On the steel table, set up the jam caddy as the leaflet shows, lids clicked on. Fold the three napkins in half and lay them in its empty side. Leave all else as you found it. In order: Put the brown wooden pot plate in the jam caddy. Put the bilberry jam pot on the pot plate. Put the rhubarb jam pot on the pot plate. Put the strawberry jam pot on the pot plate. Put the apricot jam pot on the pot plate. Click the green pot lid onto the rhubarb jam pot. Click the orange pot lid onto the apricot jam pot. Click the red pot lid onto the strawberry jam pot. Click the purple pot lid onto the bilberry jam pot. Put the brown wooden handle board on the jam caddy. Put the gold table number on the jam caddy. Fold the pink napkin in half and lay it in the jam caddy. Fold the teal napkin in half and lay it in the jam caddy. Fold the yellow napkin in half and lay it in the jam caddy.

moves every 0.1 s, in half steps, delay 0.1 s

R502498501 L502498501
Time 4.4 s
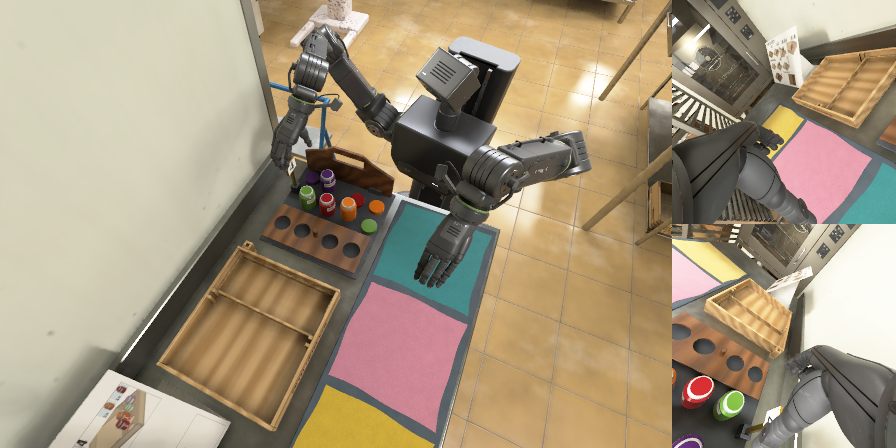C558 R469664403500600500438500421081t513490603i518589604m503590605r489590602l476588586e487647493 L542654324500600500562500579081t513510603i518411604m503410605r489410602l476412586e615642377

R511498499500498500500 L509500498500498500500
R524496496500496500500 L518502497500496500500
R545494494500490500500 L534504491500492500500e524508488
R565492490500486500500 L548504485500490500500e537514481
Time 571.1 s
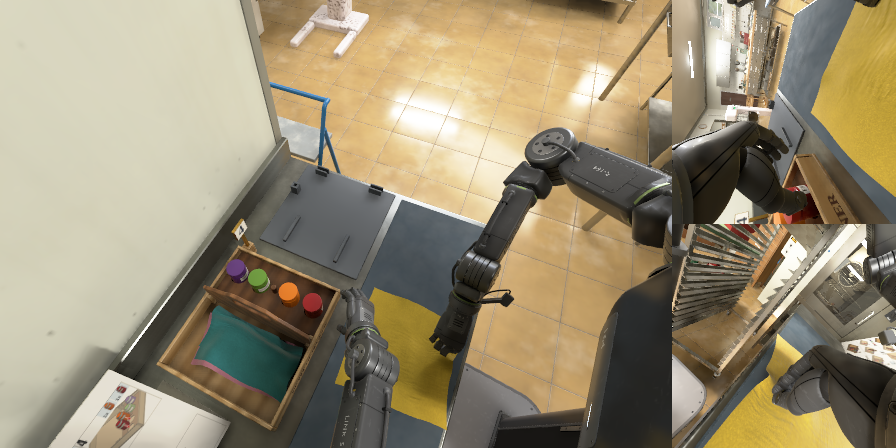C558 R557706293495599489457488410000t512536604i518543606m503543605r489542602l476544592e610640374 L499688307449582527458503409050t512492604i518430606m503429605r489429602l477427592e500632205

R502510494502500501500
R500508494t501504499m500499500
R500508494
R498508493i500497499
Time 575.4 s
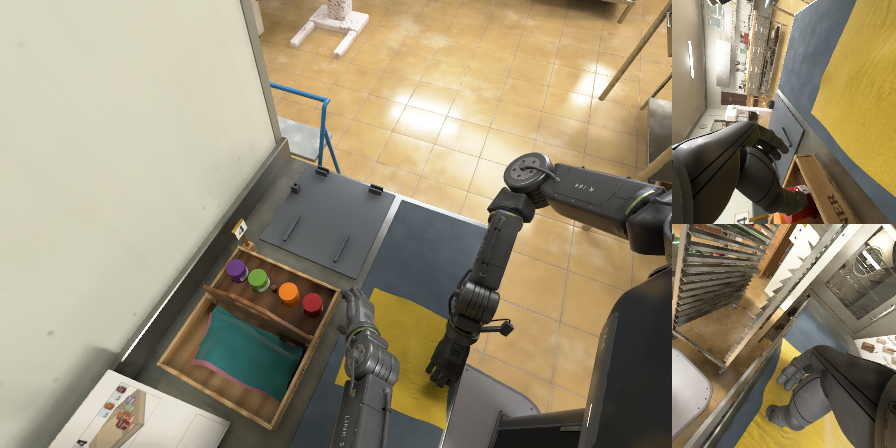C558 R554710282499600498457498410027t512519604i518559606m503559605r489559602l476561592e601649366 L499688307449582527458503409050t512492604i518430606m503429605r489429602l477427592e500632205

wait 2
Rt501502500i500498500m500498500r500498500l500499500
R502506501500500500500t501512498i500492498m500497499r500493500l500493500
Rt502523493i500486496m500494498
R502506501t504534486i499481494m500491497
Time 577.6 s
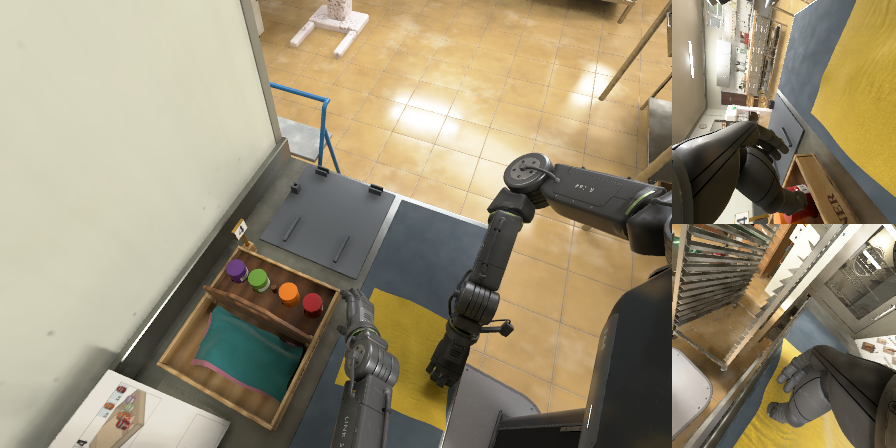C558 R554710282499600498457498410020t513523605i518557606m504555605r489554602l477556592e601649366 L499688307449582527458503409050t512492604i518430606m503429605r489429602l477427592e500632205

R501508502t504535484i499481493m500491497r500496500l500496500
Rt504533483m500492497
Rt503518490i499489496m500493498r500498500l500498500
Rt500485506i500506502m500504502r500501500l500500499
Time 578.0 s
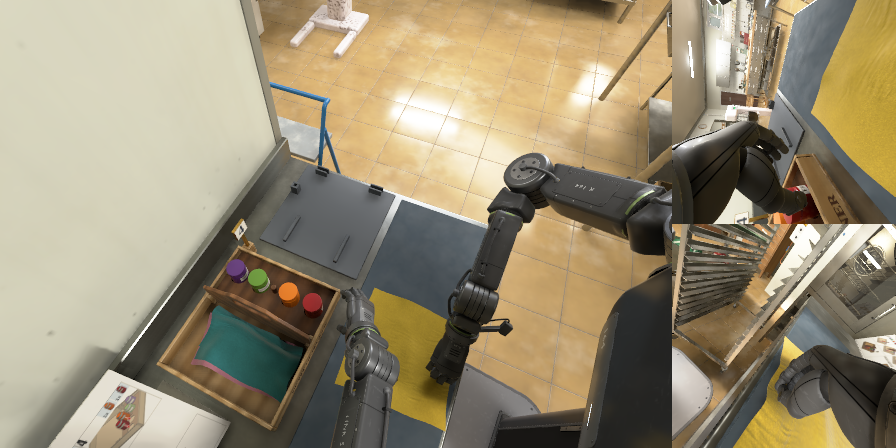C558 R554710282499600498457498410000t513545597i518548603m503547602r489550602l477552592e601649366 L499688307449582527458503409050t512492604i518430606m503429605r489429602l477427592e500632205

Rt501496503i500499501m500502502r500498500l500498500
Rt500483506i500505503m500505503r500502500l500502500
hold
Ri500507503m500504502
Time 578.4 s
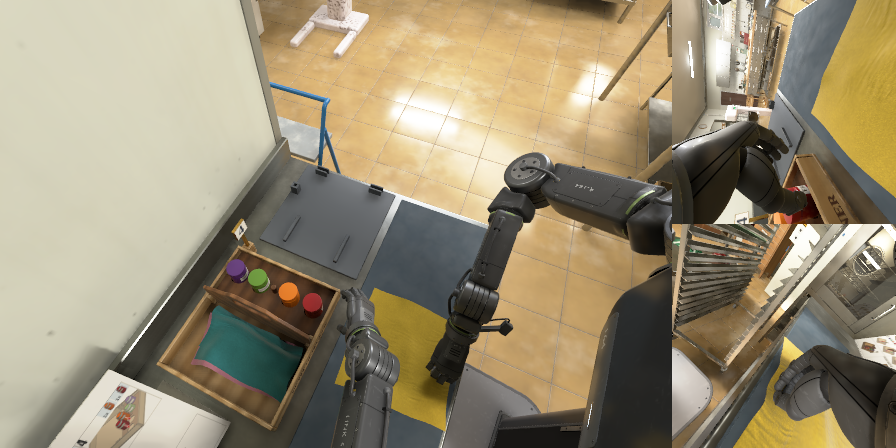C558 R555710282499600498457498410002t513533603i517547604m503549604r489551602l477553592e601649366 L499688307449582527458503409050t512492604i518430606m503429605r489429602l477427592e500632205

Rt499492502m500505502
Rt499492502i501509503
Rt499491503m500505502
Rt499491502i501510502
R500500500t499490502i501511502
R502492501
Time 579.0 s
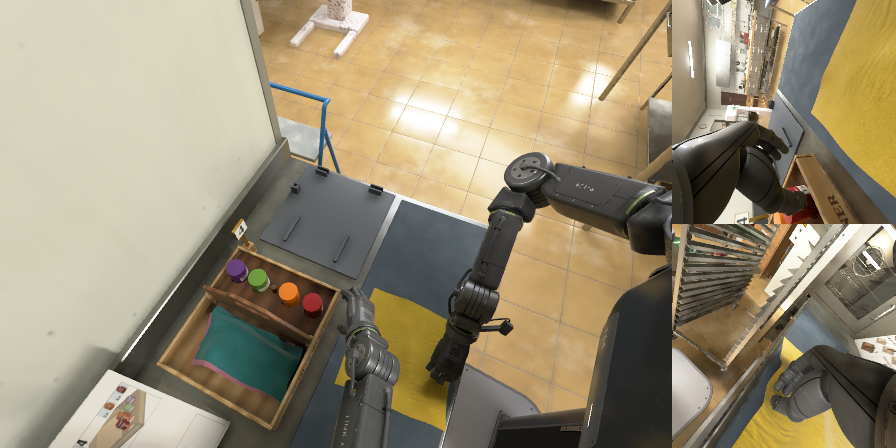C558 R554710282499600498457498410007t513531604i518550605m504552605r489552602l477554592e601649366 L499688307449582527458503409050t512492604i518430606m503429605r489429602l477427592e500632205

R501480504t499490502i500509502
R497468510t500495501i500502500m499500500r500499500l500499500
R494466521t501507498i499493498m500497498r500495500l500495500
R488474536t501506499m500497499r500499500l500499500
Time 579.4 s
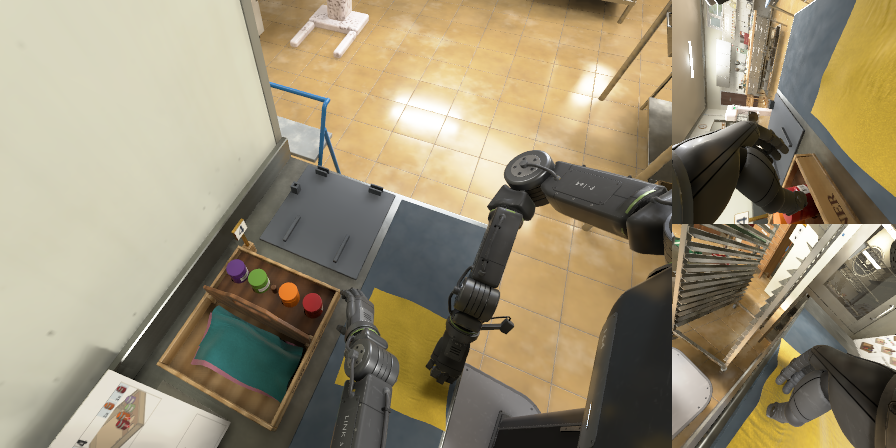C558 R554707283499600498457498410023t512521606i518559607m503555606r489552602l477554592e601648367 L499689307449582527458503409050t512492604i518430606m503429605r489429602l477427592e500632205

R483480545502500499500t500507498r500496500l500496500
R479486550t501509498i500495499m500498500r500500499l500501500
R479488550t500501500i500499500m500499500
R479488552t500503499i500498499m500498499l500500499
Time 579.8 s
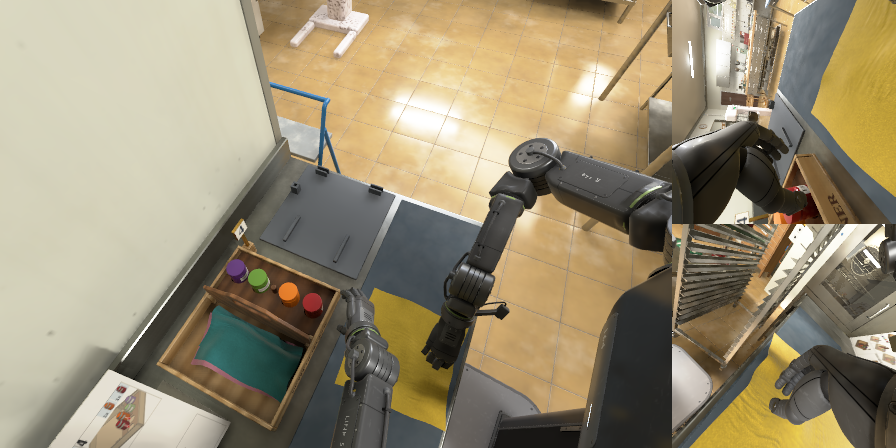C558 R551703291499600499457499410007t513531603i517550605m503551605r489548602l477550592e602641371 L499688307449582527458503409050t512492604i518430606m503429605r489429602l477427592e500632205

R479490552t499498501i500499501m500497500l500499500
R479496552t500501500i500499500m500499500r500499501l500498500
R479502552t500505498i500498499m500499499
R479508550t500500501i500499500m500500501r500498500
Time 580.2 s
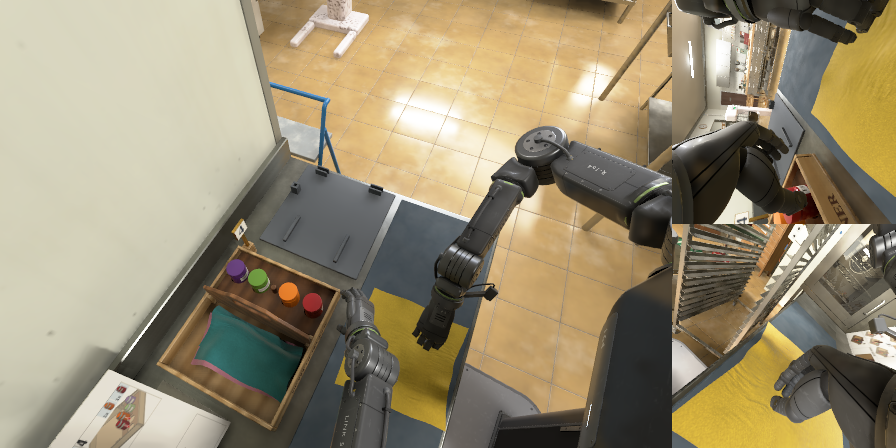C558 R547702300500600499457499410006t513531604i517549605m503549605r489549602l477550592e604636374 L499688307449582527458503409050t512492604i518430606m503429605r489429602l477427592e500632205

R479510550t500502500i500498500m500499500r500495500l500496500
R479514550502500501500t500497502i500501501r500497500l500497500
R483516545t500503501i500496501m500495500r500495500l500495500
R488520534
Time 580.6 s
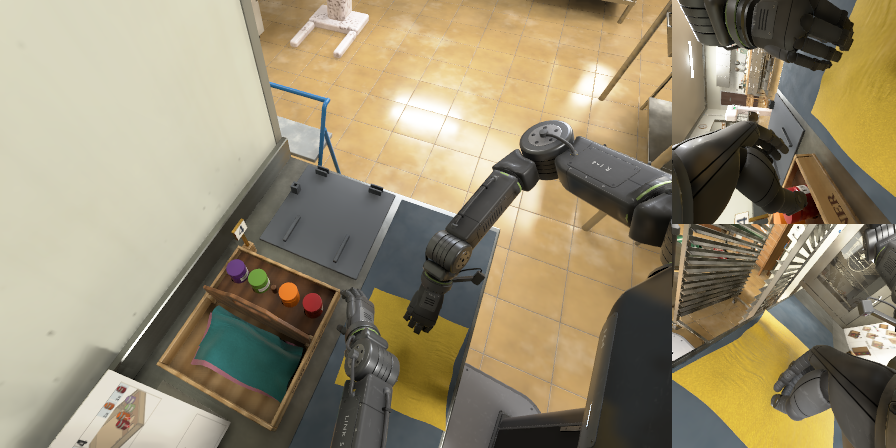C558 R543704309500600499457499410004t513532604i517548605m503548605r489545602l477546592e606635375 L499688307449582527458503409050t512492604i518430606m503429605r489429602l477427592e500632205

R492522521t500505500i500494500m500495500
R497520510t500504499m500499500
R499514502t501510497i500493498m500497499
Rt502516494i499490496m500496498
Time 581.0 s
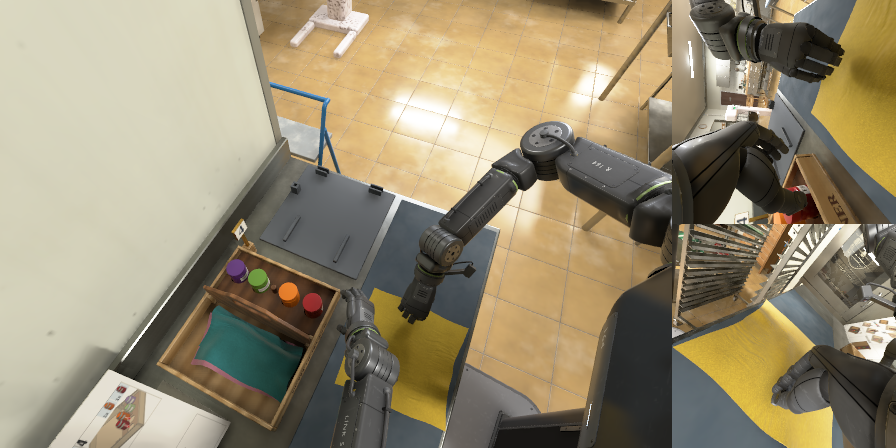C558 R542708313500600500457499410000t513535605i518544606m503544605r489542602l477543592e606636374 L499688307449582527458503409050t512492604i518430606m503429605r489429602l477427592e500632205

Rt501513495i499491497
Rt501503499i500497499m500499500
R502500499i500496499
hold
Ri499496499
Rt500503499i500497499
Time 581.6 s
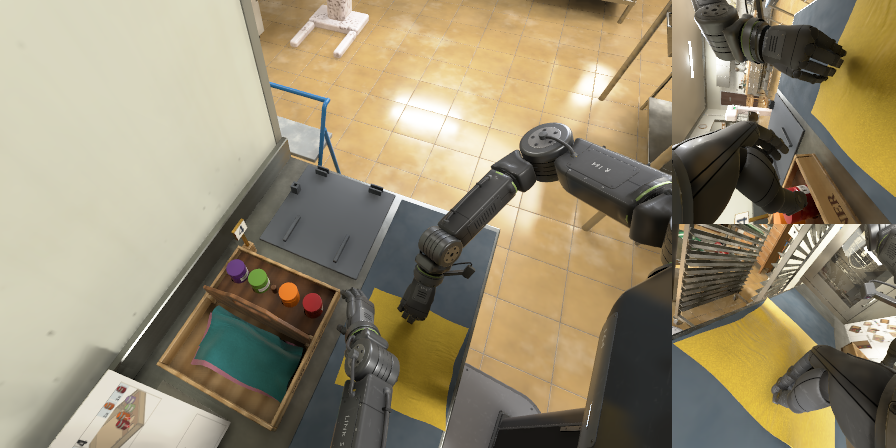C558 R542708313500600500457500410000t512536604i518543606m503542605r489542602l477543592e606637374 L499688307449582527458503409050t512492604i518430606m503429605r489429602l477427592e500632205

Ri500498499
Ri500497499
R501502498t501504499
R501504498
R502506499
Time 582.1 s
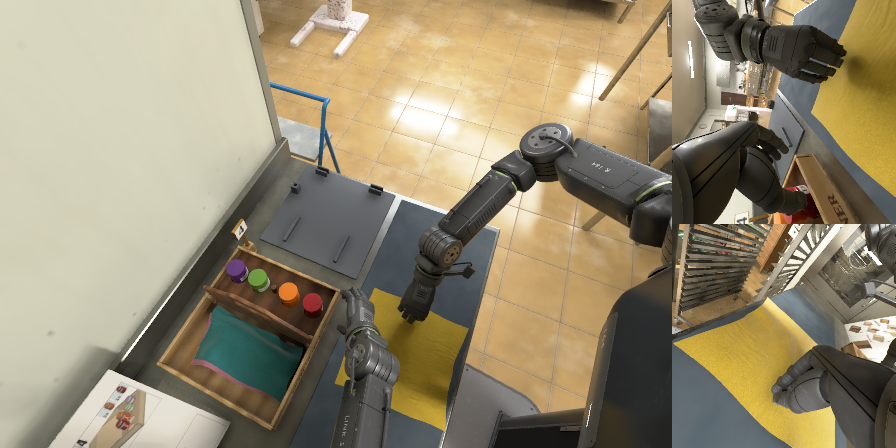C558 R542709313500600500457500410000t512536604i519543606m503542605r489542602l477543592e606637374 L499688307449582527458503409050t512492604i518430606m503429605r489429602l477427592e500632205

R502506499
R502506499
R501506498
R502506499t501507498i499494498m500499499r500496500l500496500
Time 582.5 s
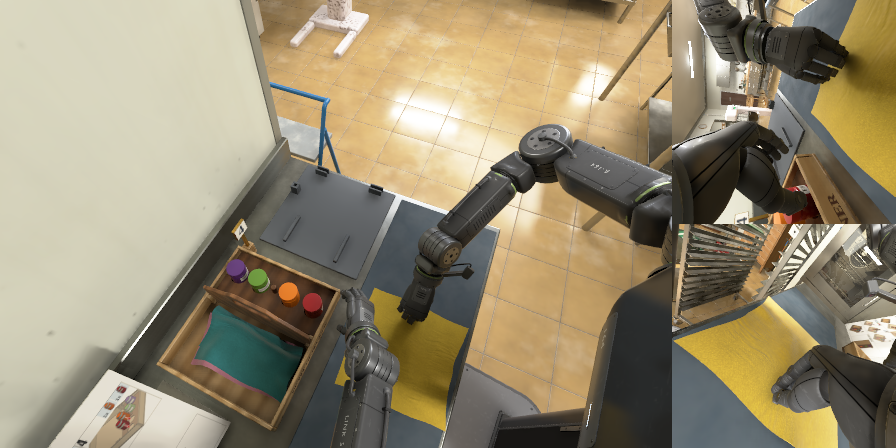C558 R542710313499600500457499410000t512536605i519543606m503542605r489542602l477543592e605637374 L499688307449582527458503409050t512492604i518430606m503429605r489429602l477427592e500632205

Rt502514494i498491496m501497498
Rt503519492i498489495m501496498
hold
hold
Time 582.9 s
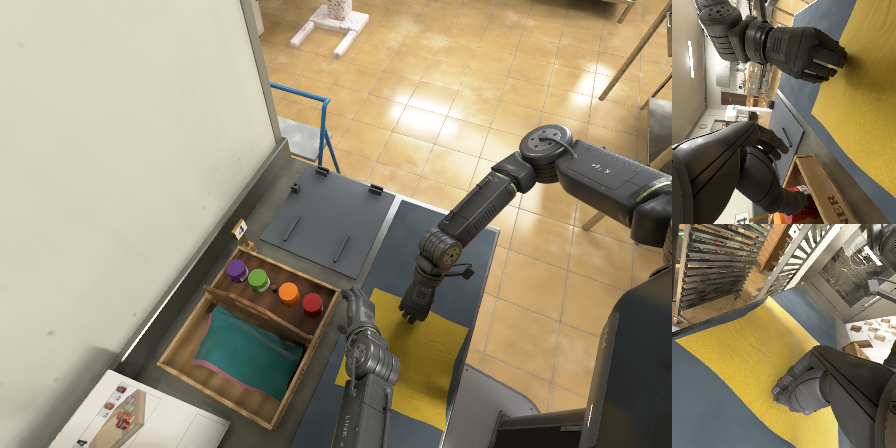C558 R542710313499600500457499410000t511538604i517541605m504542605r489538602l476540592e606637374 L499688307449582527458503409050t512492604i518430606m503429605r489429602l477427592e500632205

hold
R501504502
R501504504
R502504507
R503504511t504516493m500495498
